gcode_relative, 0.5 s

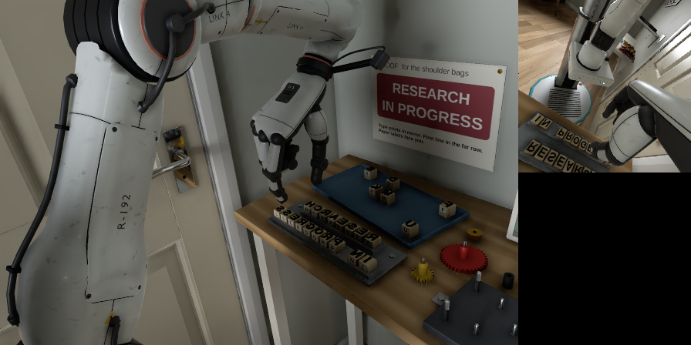R 508 -91 139, 0 -1 -100, -83 55 -1, 38, tips 21 25 177, 22 107 178, 9 62 105, -14 57 94, -30 55 84. Camera -93 -308 494, 80 39 -45, 36 -92 -15

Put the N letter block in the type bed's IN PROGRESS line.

G91 G1 X10.6 Y22.3 Z0.3
